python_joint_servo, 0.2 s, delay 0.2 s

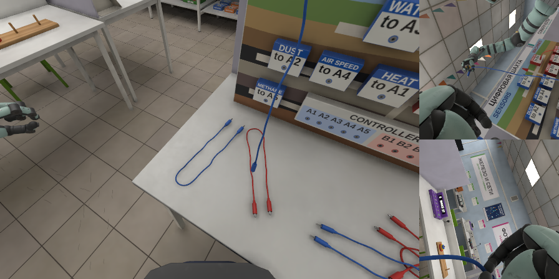R joints 121 60 -39 64 -87 88 113, 543 -117 616, 50 43 -75, 0 87 50, 0, tips 14 32 90, 16 45 92, 5 38 53. L joints 3 54 33 117 160 -74 -56, 410 309 261, 54 -67 -50, 4 62 -79, 7, tips 15 -25 90, 15 -53 92, 6 -36 62. Torso joints 177. Base. Head 0 41. Camera 185 1 504, 59 0 -80, 0 -100 0
right.servo_j([2.106, 1.040, -0.677, 1.113, -1.526, 1.539, 1.979])
right.gripper.move(0.000)
right.move_thumb(0.014, 0.032, 0.090)
right.move_index(0.016, 0.045, 0.092)
right.move_middle(0.005, 0.038, 0.053)
left.servo_j([0.060, 0.940, 0.579, 2.039, 2.786, -1.284, -0.971])
left.gripper.move(0.007)
left.move_thumb(0.015, -0.025, 0.090)
left.move_index(0.015, -0.053, 0.092)
left.move_middle(0.006, -0.036, 0.062)
torso.move(0.177)
base.move(0.000, 0.000, 0.000)
head.move(-0.001, 0.721)

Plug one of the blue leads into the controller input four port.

right.move_thumb(0.016, 0.044, 0.083)
right.move_index(0.018, 0.034, 0.085)
right.move_middle(0.005, 0.037, 0.053)
left.move_thumb(0.015, -0.026, 0.090)
left.move_index(0.015, -0.054, 0.092)
head.move(0.002, 0.721)
